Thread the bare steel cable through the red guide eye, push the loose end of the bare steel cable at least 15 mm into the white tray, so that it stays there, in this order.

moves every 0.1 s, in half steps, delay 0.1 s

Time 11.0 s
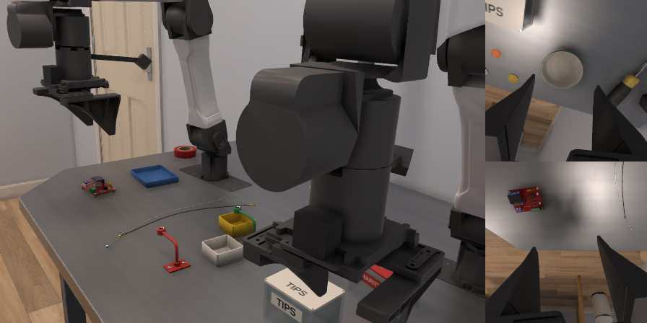C518 R435554452500600499569499427075 L528565334499600500570501428075

hold
R504502498500498500500
R509504492500494500500
R521508483497486500500
R534512473496476502500
R546518460493466502500
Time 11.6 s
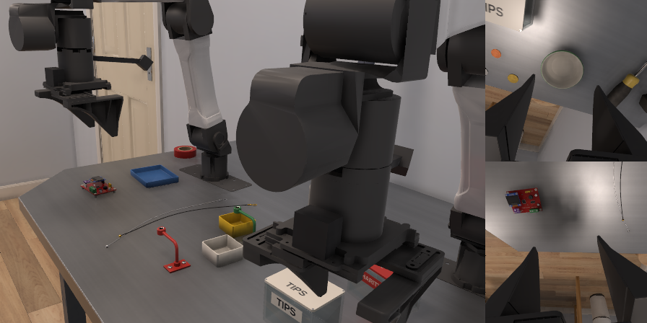C518 R437555451500600499571499429075 L528565334498600500570501428075

R556522450493458502500
R561526441490452503500
R565526436489448501500
R566526435489448501500
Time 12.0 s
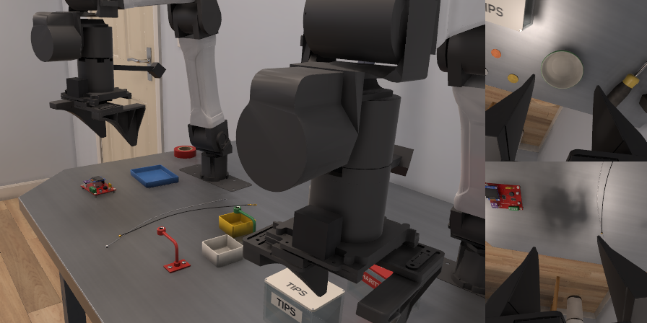C518 R447558445501600498584499445075 L528565334498600500570501428075

R567528433488448503500
R568528431488446503500
R569530430489446501500
R569528430487446500500
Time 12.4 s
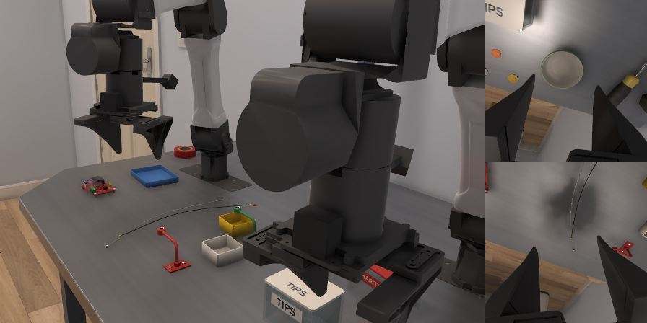C518 R458562436501600495595497469075 L528565334498600500570501428075

R571532428489446501500
R571532431489446501500
R572534429490446500500
R571534431490446500500
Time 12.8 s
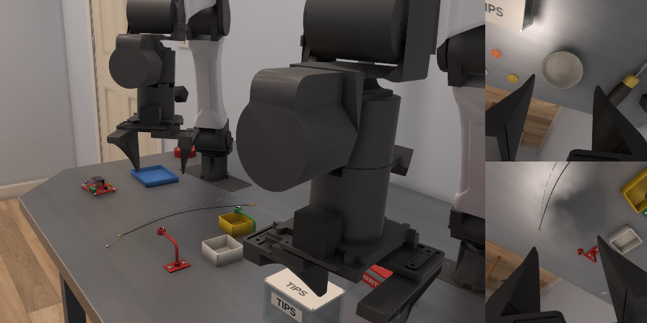C518 R470566427502600492600497496075 L528565334498600500570501428075

R572532429488446499500
R572530429487446500500
R573530428488446499500
R572532429488446499500
